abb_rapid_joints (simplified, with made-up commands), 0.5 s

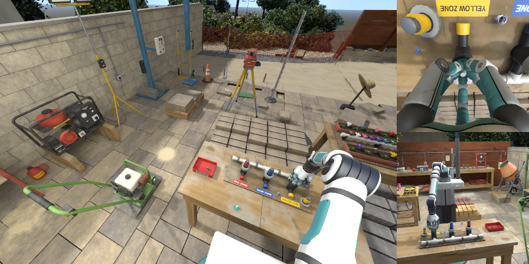R joints 16 67 67 0 46 -52, 694 -186 93, 0 0 -100, 82 58 0, 7, tips 0 -11 146, 11 -4 146, 7 9 145, -7 9 146, -11 -3 145. Torso joints 893. Base. Camera 20 218 982, 67 28 -69, 39 -92 0
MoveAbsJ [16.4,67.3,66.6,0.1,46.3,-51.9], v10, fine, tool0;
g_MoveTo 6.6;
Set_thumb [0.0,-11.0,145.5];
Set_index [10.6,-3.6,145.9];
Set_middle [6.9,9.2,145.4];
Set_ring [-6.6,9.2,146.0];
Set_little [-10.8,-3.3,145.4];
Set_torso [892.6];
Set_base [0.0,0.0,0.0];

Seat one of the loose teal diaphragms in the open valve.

MoveAbsJ [16.4,68.5,66.0,0.2,45.7,-51.9], v30, fine, tool0;
g_MoveTo 4.8;
Set_thumb [0.0,-12.1,145.5];
Set_index [11.6,-3.6,146.0];
Set_middle [6.9,10.2,145.5];
Set_ring [-6.7,10.2,146.0];
Set_little [-11.8,-3.4,145.5];
Set_base [-0.1,-0.1,0.0];
